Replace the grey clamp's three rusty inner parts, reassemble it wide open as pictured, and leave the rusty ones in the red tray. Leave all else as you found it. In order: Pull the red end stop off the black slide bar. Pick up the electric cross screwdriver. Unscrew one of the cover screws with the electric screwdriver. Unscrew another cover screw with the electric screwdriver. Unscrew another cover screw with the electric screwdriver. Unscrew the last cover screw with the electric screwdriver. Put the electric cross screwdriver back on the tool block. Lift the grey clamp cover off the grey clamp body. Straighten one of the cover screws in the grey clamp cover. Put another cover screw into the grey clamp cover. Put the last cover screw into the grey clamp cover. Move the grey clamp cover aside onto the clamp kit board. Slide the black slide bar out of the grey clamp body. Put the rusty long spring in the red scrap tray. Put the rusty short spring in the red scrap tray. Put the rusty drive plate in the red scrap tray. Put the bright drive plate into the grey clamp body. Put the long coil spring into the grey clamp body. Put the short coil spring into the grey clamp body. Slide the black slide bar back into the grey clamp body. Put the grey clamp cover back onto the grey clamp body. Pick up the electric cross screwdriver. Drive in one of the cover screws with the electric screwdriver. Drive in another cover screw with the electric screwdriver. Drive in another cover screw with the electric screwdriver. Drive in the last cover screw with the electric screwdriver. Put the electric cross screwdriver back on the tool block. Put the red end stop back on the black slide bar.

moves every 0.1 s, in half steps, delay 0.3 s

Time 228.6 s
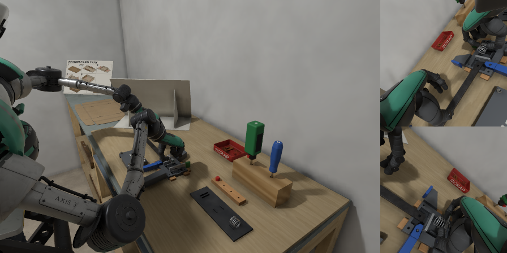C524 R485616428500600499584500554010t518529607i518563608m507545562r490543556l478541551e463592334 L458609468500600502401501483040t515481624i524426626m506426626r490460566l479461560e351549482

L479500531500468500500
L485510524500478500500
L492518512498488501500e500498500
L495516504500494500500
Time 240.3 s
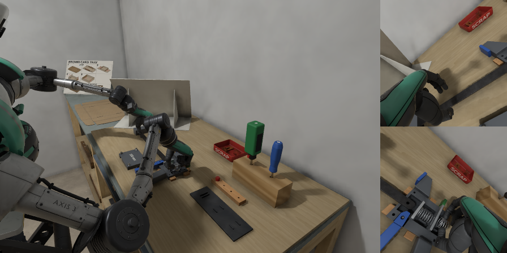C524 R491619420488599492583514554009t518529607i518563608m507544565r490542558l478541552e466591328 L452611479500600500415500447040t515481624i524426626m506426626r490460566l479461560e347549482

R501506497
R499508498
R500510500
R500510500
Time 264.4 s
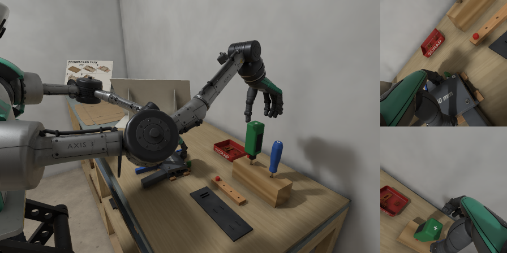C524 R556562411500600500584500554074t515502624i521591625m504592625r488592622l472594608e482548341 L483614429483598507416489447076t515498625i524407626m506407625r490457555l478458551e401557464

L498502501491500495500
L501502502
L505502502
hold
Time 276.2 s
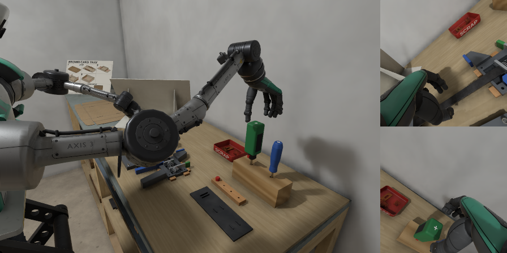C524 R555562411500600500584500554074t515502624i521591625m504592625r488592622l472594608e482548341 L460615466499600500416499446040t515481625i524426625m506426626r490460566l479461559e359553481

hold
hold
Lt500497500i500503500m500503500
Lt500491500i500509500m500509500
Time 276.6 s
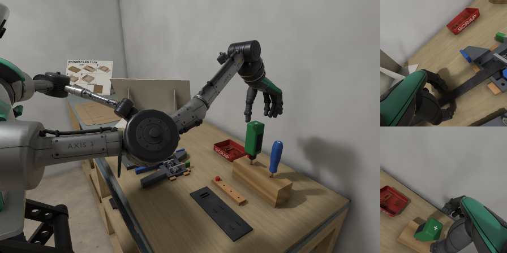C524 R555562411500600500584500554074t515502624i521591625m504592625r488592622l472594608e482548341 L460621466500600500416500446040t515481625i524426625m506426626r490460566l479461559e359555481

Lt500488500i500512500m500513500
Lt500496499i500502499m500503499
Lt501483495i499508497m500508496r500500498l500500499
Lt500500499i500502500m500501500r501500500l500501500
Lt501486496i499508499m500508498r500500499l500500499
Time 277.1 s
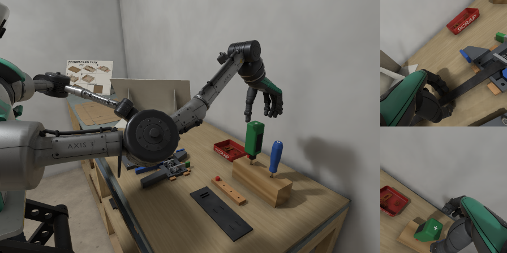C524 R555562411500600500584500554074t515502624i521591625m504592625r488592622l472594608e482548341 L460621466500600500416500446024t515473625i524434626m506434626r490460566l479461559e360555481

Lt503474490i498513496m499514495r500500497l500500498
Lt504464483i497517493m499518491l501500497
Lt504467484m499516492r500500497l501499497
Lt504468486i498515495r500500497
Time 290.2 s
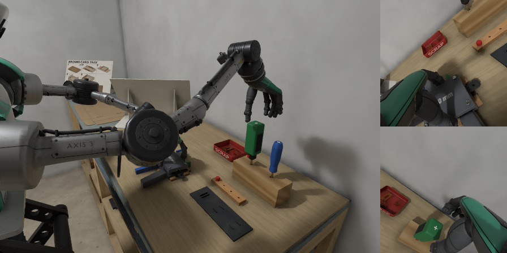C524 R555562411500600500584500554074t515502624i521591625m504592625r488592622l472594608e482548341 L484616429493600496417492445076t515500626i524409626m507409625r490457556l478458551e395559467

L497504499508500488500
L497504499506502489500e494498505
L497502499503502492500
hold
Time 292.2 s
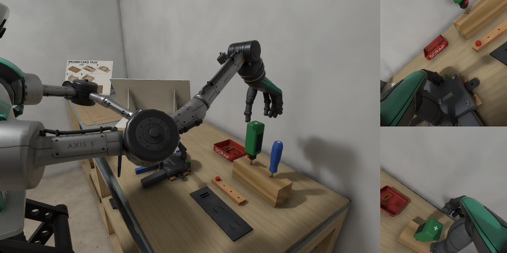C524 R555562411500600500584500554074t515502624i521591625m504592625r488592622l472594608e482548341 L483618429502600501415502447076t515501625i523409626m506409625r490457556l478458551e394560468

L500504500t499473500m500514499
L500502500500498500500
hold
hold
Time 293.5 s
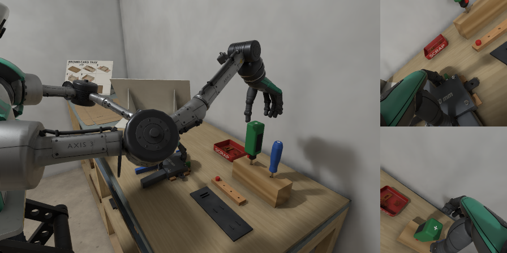C524 R555562411500600500584500554074t515502624i521591625m504592625r488592622l472594608e482548341 L483618429502600501416502446082t515503625i524406626m506406626r490457556l478458551e394560468

Lt500502499i500497499r500501504l501501506
R498502501 L500498500t500499500r500503504l501501504
R495520502500498500500 L498486501r500502503l501501504
R492538506 L498470501t500501500i500494498m500498500r500501503
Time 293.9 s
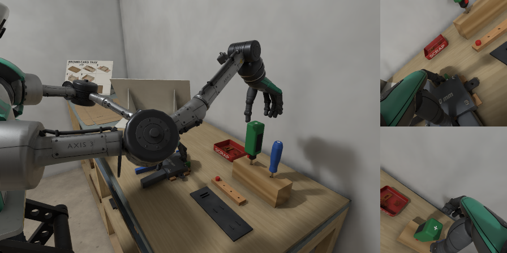C524 R555562411500600500584500554074t515502624i521591625m504592625r488592622l472594608e482548341 L483618429502600501416502446096t515510624i524400626m506398626r490459560l478460555e394560468

R492546506500498500500 L496458502t500503500i500493498m500496500
R494544505500498500500 L496454502499500503500
R496542502 L495458502r500499501
R498536501 L495466502499502503500e500480504
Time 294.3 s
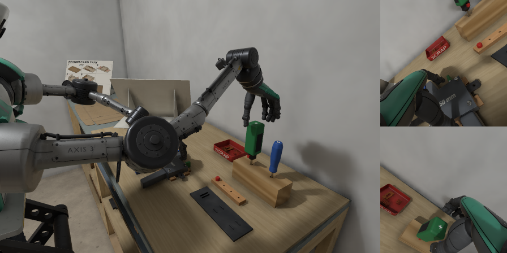C524 R554568411500600500584500554074t515502624i521591625m504592625r488592622l472594608e482551340 L483614429502600501416503446096t515510624i523400626m506396626r490461564l479461559e393559468

R498522501 L496482502r500499501e500484504
hold
hold
Rt500503500i500498500m500497500r500497500l500498501
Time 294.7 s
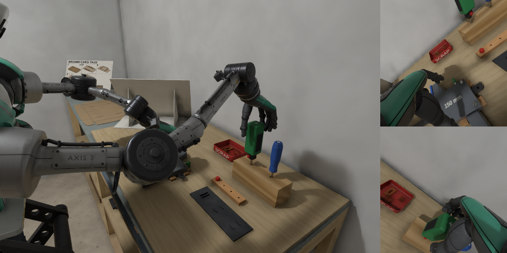C524 R554576412500600500584500555074t515502624i521591625m504592625r488592622l472594608e481557339 L482606430501600501415501447096t515512623i524395624m507393626r490460565l479461559e393555470

Rt500508500i500492500m500492500r500492500l500492502
Rt500512500i500488500m500488500r500488500l500489501
Rt500511500i500489500m500488500r500488500l500489500
Rt500511500i500488500m500488500r500488500l500489500
Rt500510500i500488500m500488500r500488500l500488500
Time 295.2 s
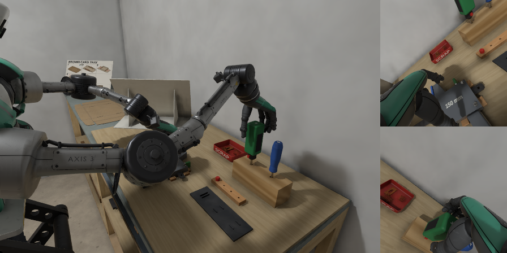C524 R554576412500600500584500555068t515505624i521588626m504588625r488589622l472590609e481557339 L482606430501600501415501447096t515512623i524395624m507393626r490460566l479461559e393554470

Rt500509500i500489500m500489500r500489500l500489500
Rt500499500i500499500m500500499r500495500l500495500
Rt501516496i500494498m500498498r500498499
Rt502532491i499487496m500494497r500496499
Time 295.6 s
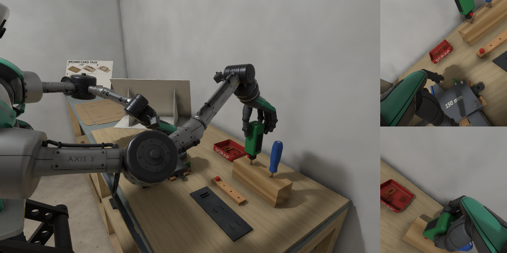C524 R554576412500600500584500555039t515518625i521573626m504573626r488573622l472574609e481557339 L482606430501600501415501447096t515512623i524395624m507393626r490460566l479461559e393554470

Rt502532491i499485496
Rt501529492i500483496m500490498r501496499l501499500
Rt501529491i500482495r501495499l501497500
Rt501530490
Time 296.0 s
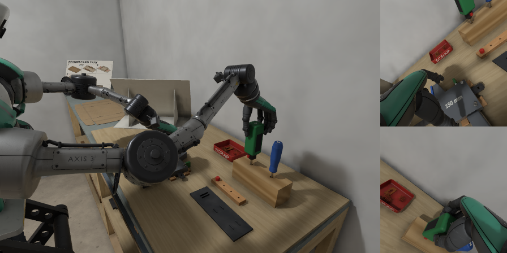C524 R554576412500600500583500555037t516520624i521572625m504572625r487570622l472569609e481557339 L482606430500600501415501447096t515512623i524395624m507393626r490460566l479461559e393554470

Rt501531490
Rt501532490i499482495
Rt501533490i500481495m501490497
Rt501533489
Rt501534489i500480495
Rt501535488i499480494m500489496
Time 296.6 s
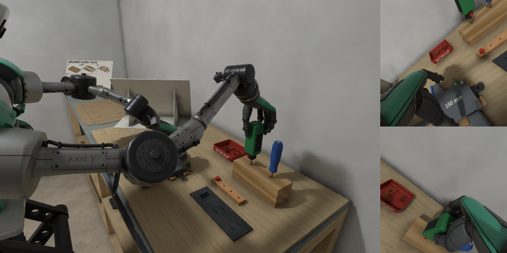C524 R554576412500600500584500555036t516520624i520571625m504571626r487570622l473567609e481557339 L482606430500600501415501447096t515512623i524395624m507393626r490460566l479461559e393554470

R498498501t501536487
Rr501494498
Rt502537487i499479494
Rt502538486
Ri499478493m500488496r500495499
R500486500t502540485 L498488501t500495501i500506501m500506500
R500464500 L498466501t500489502i500511501m500511500
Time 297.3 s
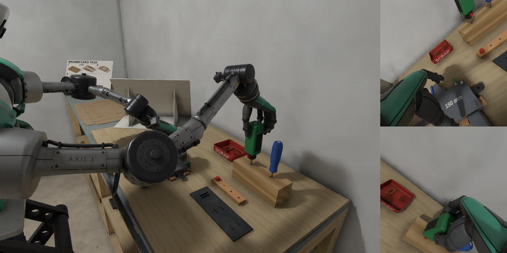C524 R554576412500600500584500555036t516520624i521571626m504571625r488570622l473567609e481557339 L482606430500600501415501447096t515512623i524395624m507393626r490460566l479461559e393554470

R498442501 L496452502497496497500t500492501i500512501m500511500
R497430499 L495456502490490491500t500495500i500504500m500504500
R497428499 L491466504484486488500t500497500i500503500m500504500
R497428499 L487472506479482483500t500496500m500504500
R485440500500494500500 L487474506476478480500t500496501i500501500m500502500
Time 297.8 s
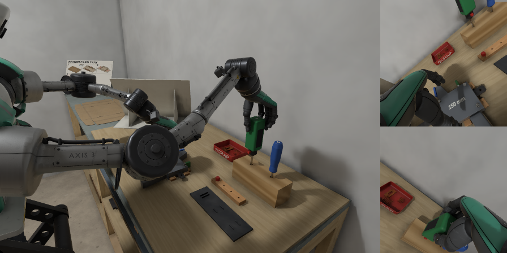C524 R554571412500600500584500555036t516520624i521571625m504571625r487570622l473567609e482554340 L482601430501600500416501446083t515503625i523406626m506403626r490460566l479461559e393553471

R461456506500484500500e503490492 L487474506475478478500t500484500i500507500m500507499r500500498l500500498
R441476511498478501500r501494498e503510483 L487474506476478480500t500499500i500500499m500501500r500500501l500500501
R431492511498472501500 L487474506476478480500t500491500i500505500m500506500r500500499l500500499
R426502511498470501500 L487478506475478478500t500507499i500496500m500497500r500500501l500500501
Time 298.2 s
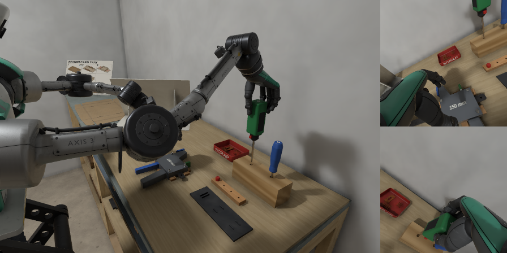C524 R553557412500600500583500556036t516520624i521571625m504571625r487570622l473566609e482546342 L480594431514598486424502435076t515499625i523408626m506408626r490460566l479461559e387554474

R425504514501470502500 L487476506475478478500e464506512
R425502514499470503500 L487476506476478480500
R425502514499468503500 L486476504476478480500t500503500
R425502514499468503500 L486478504473478479500
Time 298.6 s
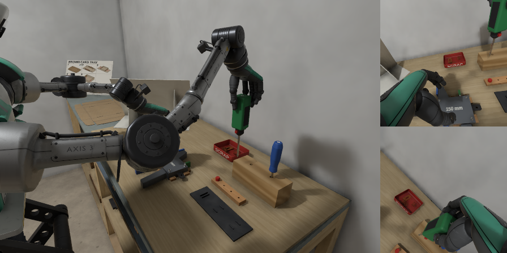C524 R539554415500600499571500571036t516520624i521571625m504571625r487570622l473566609e482551339 L479589431532591473435500424064t515491625i523412626m506412625r490460565l479461559e379556476

R425504514499468503500 L486478504475478478500
R425504514499470503500 L486476504476478480500
R425502514500470500500 L486476502476480480500
R425502514500470500500 L486478502475480478500
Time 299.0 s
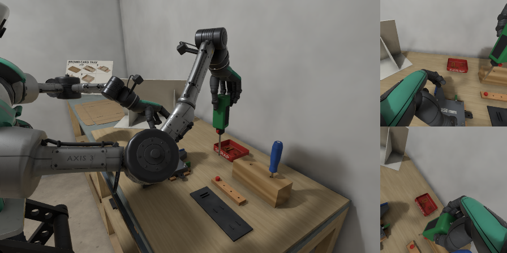C524 R524555418500600499553501585036t516520624i521571625m504571625r487570622l473566609e482556338 L477584432550579464448494415075t515498624i523408626m506408625r490460566l479461560e372558478

R425502514499468503500t501539485r501495499 L488478503475478478500e477508502
R430504514499470503500 L488480503476478480500e483506501
R439502512499476503500 L489480500476478480500
R459500507499484503500 L493484499475478478500
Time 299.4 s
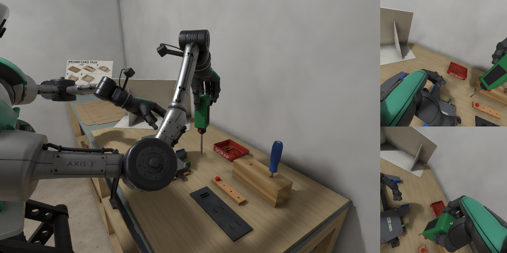C524 R508556421500600498533501594036t516520624i521571625m504571625r487570621l473566609e480561338 L475578433567563460461485409075t515498625i523408626m506408625r490460566l479461560e366561479

R481498502500492500500 L497486499475478478500
L503488497478480481500
L508490494483484486500e513534485
L521496488490490491500e525544478
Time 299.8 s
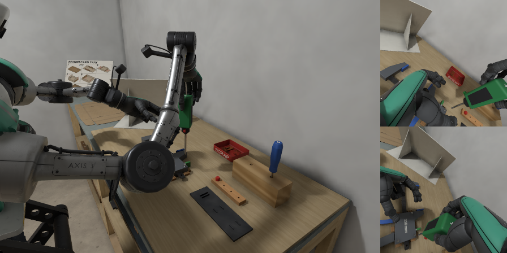C524 R496557424499600497516503599036t515520624i521571625m504571625r488570622l473566609e479563340 L473574433581545463473473408075t515498625i523408626m506408625r490460566l479461560e363563479

L537504486494496496500e540548471
L545510484e544546467
L545514484e542544466
L532510488e529532472
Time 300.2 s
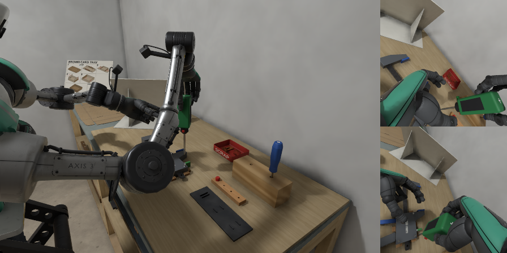C524 R496558424499600498515502599036t515520624i521571625m504571625r488570622l473566609e479563340 L476571432589532468480464409075t515498625i523408626m506408625r490460566l479461560e365570475

L515504493
hold
hold
L497500499
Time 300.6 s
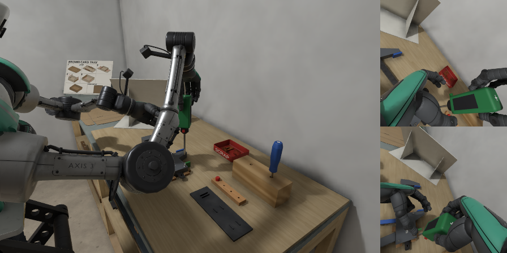C524 R496558424499600498515503599036t515520624i521571625m504571625r488570622l473566609e479563340 L485574429589531468480463409075t515498625i523408626m506408625r490460566l479461560e373579469

hold
L502500499
L511502495
L524506489501498502500
L529510487502498504500
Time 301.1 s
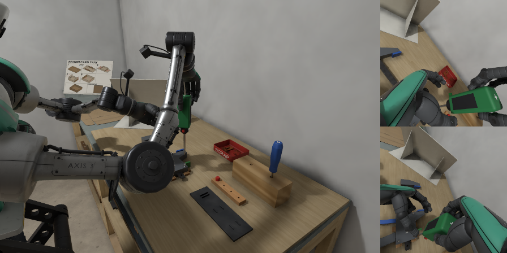C524 R496558424499600498515502599036t515520624i521571625m504571625r488570622l473566609e479563340 L485574429590531468480463409075t515498625i523408626m506408625r490460566l479461560e374579468

L531510486502498504500
L529508487502498504500
L526508489
L515504493
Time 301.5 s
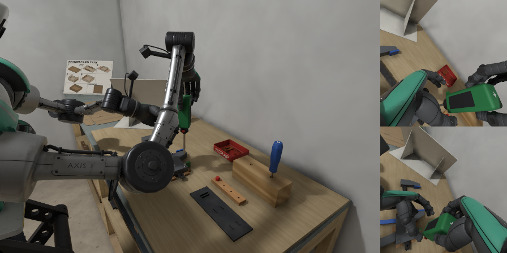C524 R496558424499600498515502599036t515520624i521571625m504571625r488570622l473566609e479563340 L489575427589532469481463409075t515498625i523408626m506408625r490460566l479461560e378580466

L505500498
hold
Lt500498500i500502500m500503500
Lt500492500i500507500m500508500
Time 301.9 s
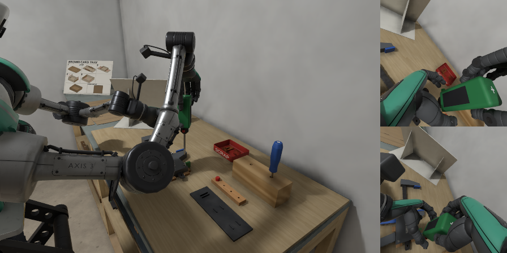C524 R496558424499600498515502599036t515520624i521571625m504571625r488570622l473566609e479563340 L495577425589534470483464409075t515498625i523408626m506408625r490460566l479461560e383581463

Lt500489500i500511500m500512500
Lt500489500i500511500m500512500
Lt500490500i500511500m500506500
Lt500499500i500499500m500501500
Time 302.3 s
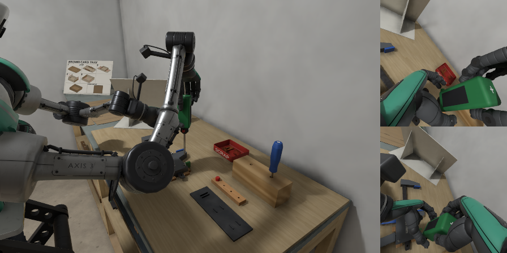C524 R496558424499600498515502599036t515520624i521571625m504571625r488570622l473566609e479563340 L495577425589534470483464409065t515493625i523413626m506414625r490460566l479461560e384581463

Lt500493500i500499500m500504499r500500498l500500498
Lt501486498i499503499m500507498r500500497l501500497
Lm500508498
Lt501483497i500509499m500512498r500500497l501499497
Lt501489498i500505499m500507499l500500498
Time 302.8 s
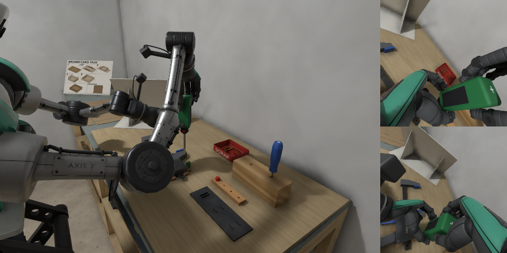C524 R496558424499600498515502599036t515520624i521571625m504571625r488570622l473566609e479563340 L495577425589534470483464409053t515487625i524420626m506419626r490460565l479461559e384581463

Lt500498500i500499500m500501500r500500501l500500501
Lt500503500i500494500m500496500
Lt500503500i500493501m500495500
Lt500503500i500494500m500495500
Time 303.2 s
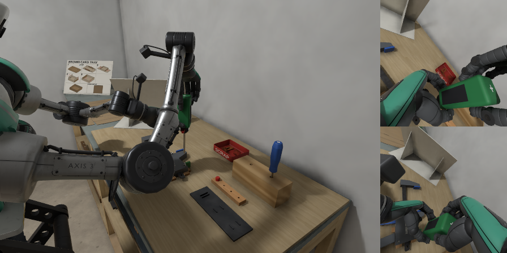C524 R496557424499600498515502599036t515521624i521571625m504571625r488571622l473566609e479563340 L495577425589534469482464409041t515482624i523428625m506423625r490460561l479460555e384581463

Rt500539485r500494498 Lt500502500i500496500m500496500
Lt501506500i500494500m500494500
Lt501509500i500493500m500494500r500500502l500500501
Ll500500502
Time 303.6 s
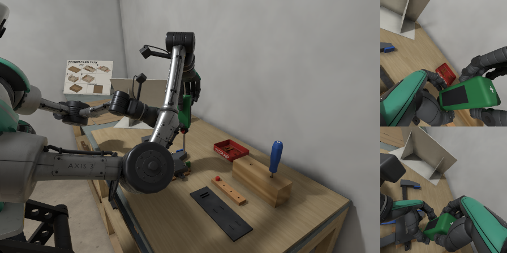C524 R496558424499600498515502599036t515520624i521571625m504571625r488571622l473566609e479563340 L495577425589534470483464409052t515487624i523421625m506419625r491460563l479461557e384581463

Lt500503500
hold
Lr500500501
L496498500
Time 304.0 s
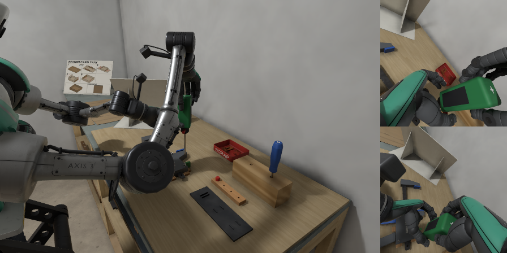C524 R496558424499600498515502599036t514521624i521571625m504571625r487571622l473566609e479563340 L495577425589534470483464408067t515495624i523413625m506412625r491460565l479461558e384581463

L484494503
L469488509e480490518
Rt503539485 L458484514
L452480515
L457482512
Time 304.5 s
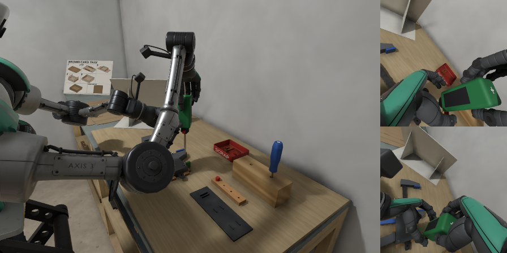C524 R496558424499600498515502599036t514521624i521571625m504571625r487571622l473566609e479563340 L493576426589534470483464409068t515495624i523413625m506412625r491460566l479461559e383581464

L467486510
L483494505
hold
hold
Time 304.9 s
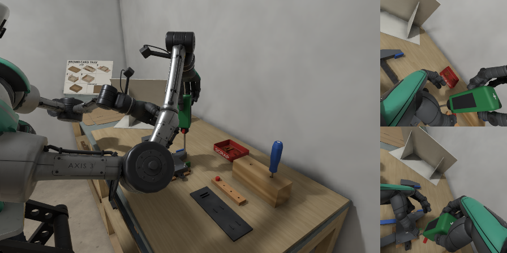C524 R496557424499600498515502599036t514521624i521571625m504571625r487571622l473566609e479563340 L484573429589534470483464408068t515495624i523413625m506412625r491460566l479461559e376579468

Li501499501m500500501
Lt516491501i501490499m500496501r500500501
Lt542470495i502476494m500481501r499500517l501502505
Lt554445479i502460483m499457493r495473548l497494529
Lt537429461i502461479m498449483r492421545l486459544
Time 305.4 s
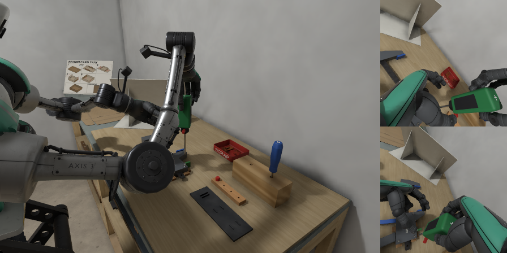C524 R496558424499600498515502599036t514521624i521571625m504571625r487571622l473566609e479563340 L483573429589534470483463409068t516495624i524411625m506411625r491460566l479461559e374579469

Lt495428454m498462481r493403514l478423522
Lt482453468r497426483l484429499
Lt489482486i500494494m500491491r500475487l497459483
Lt497499500i496506506m500503502r501496497l501491493
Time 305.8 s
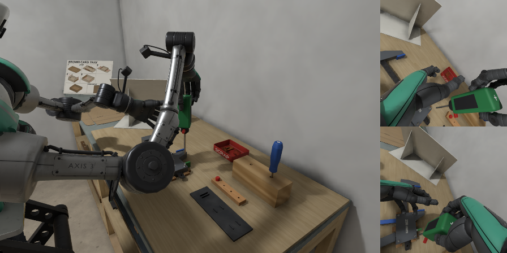C524 R496558424499600498515502599036t514521624i521571625m504571625r487571622l473566609e479563340 L483573429589534470483464409050t576430597i526367607m505361615r484408621l467440601e374579469

Lt498515510i491537523m499540519r501526515l501503502
Lt489528514i491570527m500588507r504569511l506539515
Lt477540508i495573514m502593469r506591476l515572495
Lt469541496i500554500m502559450r506566450l516568467
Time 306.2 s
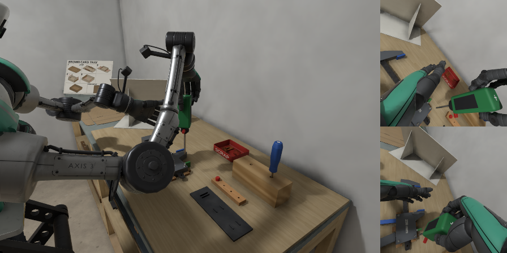C524 R496558424499600498515502599036t514521624i521571625m504571625r487571622l473566609e479563340 L482573429589534470483464409025t559400577i524365606m504354609r483363605l460383590e374579469

Lt477529493i501525496m502519464l504537460
Lt488515494i500504499r501504482
Lt492506497i500501500m500501496r500501493l503500491
L496498500t496502497r500500496l502500495
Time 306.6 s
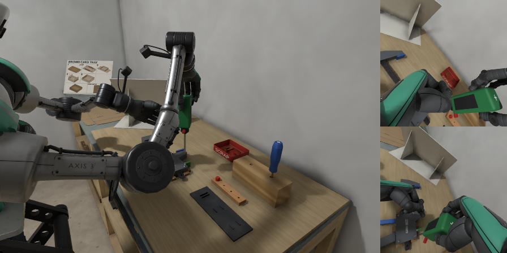C524 R496558424499600498515502599036t514521624i521571625m504571625r487571622l473566609e479563340 L483573429589534470483464409000t531444585i517449625m506455581r490459578l473460576e374579469

R500500500500508500500t504539485r501494498 L480498509501500502500m500500499
R500502500500518500500 L466498517503502501500t499501499
R498506501501526497500 L467504519512512503500
R498510501501532497500 L479510516522520505500e454472525
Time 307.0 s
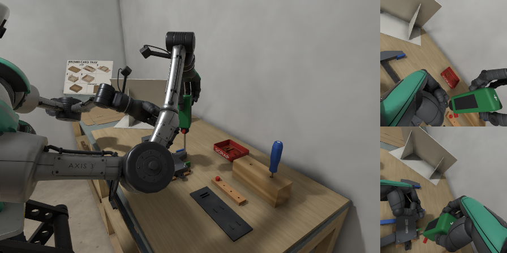C524 R496558424499600498516502599036t514521624i521571625m504571625r487571621l473566609e479563340 L482572430589534470483463409000t522455581i517452625m506457574r490460567l478462560e374579469

R501514502499530498500 L489512516527524506500
R503518501500524500500 L493516514527526506500
R500526500500514500500 L492522517527526506500
R500532500 L492522517528524505500
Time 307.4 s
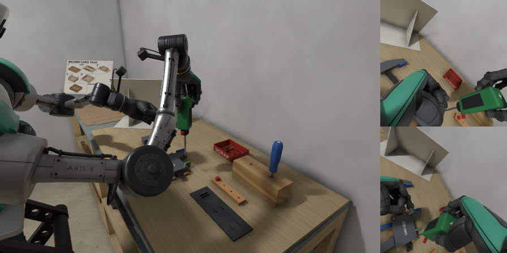C524 R496560424500600498535502594036t515521624i521571625m504571625r487570621l473566609e479565339 L476574433585540465475473407000t521456581i517452624m506457574r490460566l478462559e365575473

R499524498 L492524517529524507500
L494524516527526507500
L494522516527526506500
R498496501 L494522516528526505500
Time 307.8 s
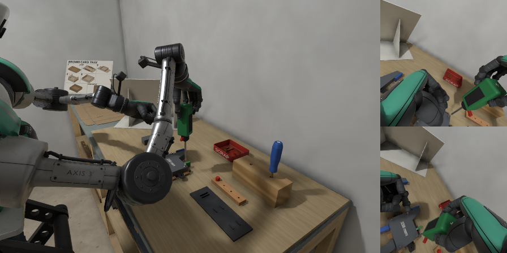C524 R496566424499600498543502590036t515521624i521571625m504571625r487570621l473566609e478569338 L475579436576551460458490410000t521456581i517452624m506457574r490460566l478462559e357570476

L494524516528524505500
L494524516527524506500
L493524514527526507500
L496522515529526507500
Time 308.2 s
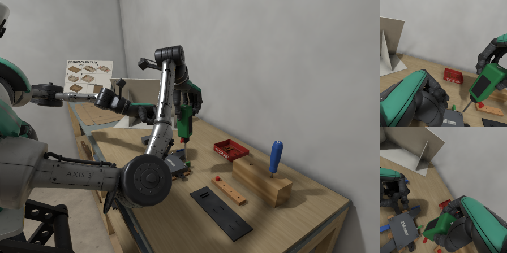C524 R496567424499600498543502590036t515521624i521571625m504571625r487570621l473566609e478569337 L473585440566562458442506419000t521456581i517452624m506457574r490460566l478462559e352566478

L496524515528524505500
L493524514527524506500
L493524514527524506500
L493524514527526507500e498478505
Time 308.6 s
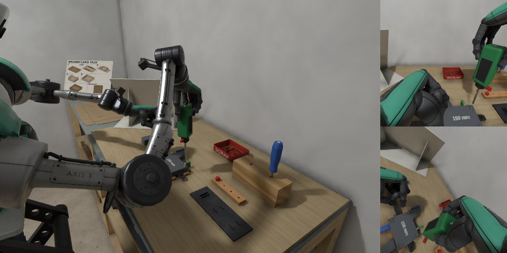C524 R496567424499600498543502590036t515521624i521571625m504571625r487570621l473566609e478569338 L472590443555574460428518433000t521456581i517452624m506457574r490460566l478462559e349562479

L495524513529526507500
L495522513528524505500
Rt501539486i499477493r501495499 L492524512527524506500
L493524514527524506500
